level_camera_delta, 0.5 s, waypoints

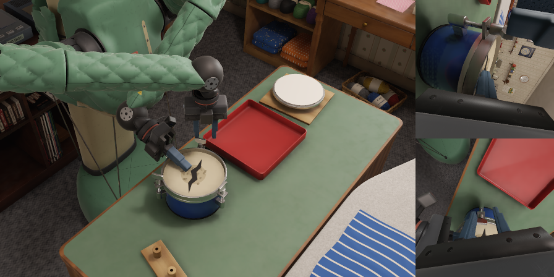R 2 934 935, 0 100 0, 100 0 7, 36. L -50 961 839, 72 32 -61, 25 -95 -20, 0. Base. Camera 1926, 1 71 70, 100 -1 0

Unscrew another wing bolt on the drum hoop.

R510501461500500500501 L500513500503500503500 B500500500
